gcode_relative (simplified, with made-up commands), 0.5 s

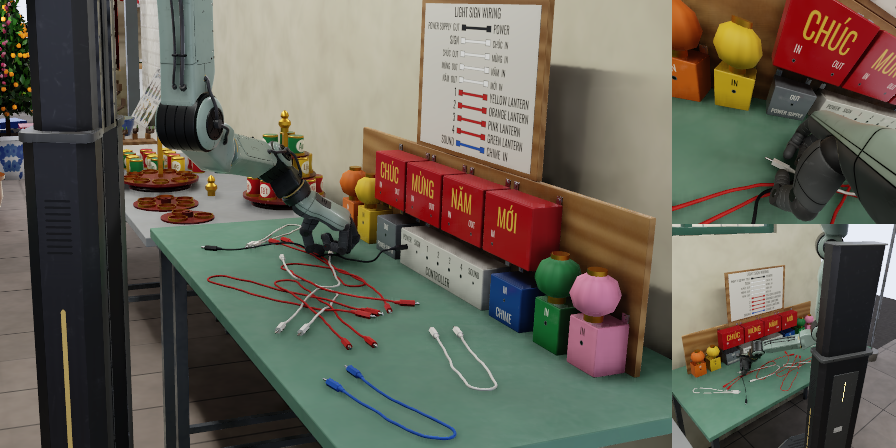R 331 362 3, 2 24 -97, 100 -6 0, 9, tips 22 36 129, 24 77 131, 8 52 89, -13 48 79. Base. Camera 313 -1598 546, 1 97 -23, 100 -1 2

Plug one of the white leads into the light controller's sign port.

G91 G1 X0.6 Y0.9 Z-1.9 A-0.1 B0.0 C0.5 S4.3
M100 (thumb) -0.2 4.0 0.0
M100 (index) 0.6 -4.7 0.1
